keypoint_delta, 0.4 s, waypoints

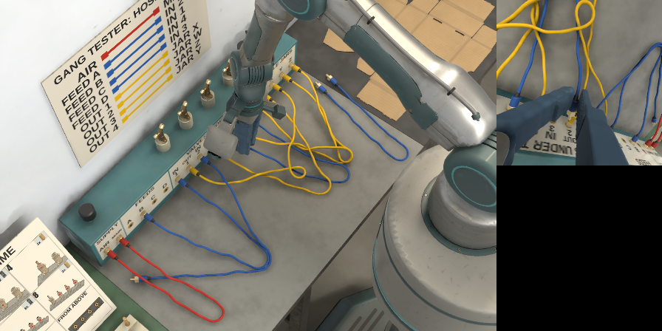R -51 1414 868, -9 98 -20, -43 -22 -88, 10. Camera 1502, -3 87 50, 100 3 0

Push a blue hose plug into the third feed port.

R492500490497498496505503513
